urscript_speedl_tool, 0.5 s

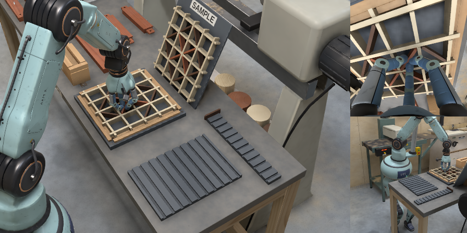R -181 1049 1094, 2 100 1, -98 2 22, 1, tips 0 -10 146, 5 5 145, -5 5 145. Base. Camera 1092, 0 71 70, 100 1 0

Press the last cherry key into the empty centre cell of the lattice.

speedl(in_tool([0.001, 0.000, 0.007, 0.00, 0.00, 0.00]), a=5)
rq_move(202)
set_thumb([0.000, 0.000, 0.000])
set_index([0.000, 0.000, 0.000])
set_middle([0.000, 0.000, 0.000])
set_base([0.000, 0.000, 0.000])
